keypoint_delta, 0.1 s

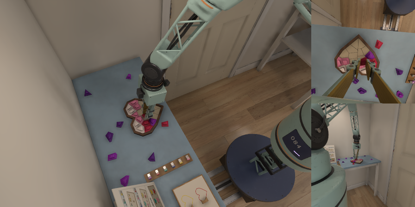R -37 912 472, -12 99 -6, 38 -1 -93, 21. Base. Camera 986, 1 87 50, 100 -1 0

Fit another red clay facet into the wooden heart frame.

R495503503507500506491500510 B500500500
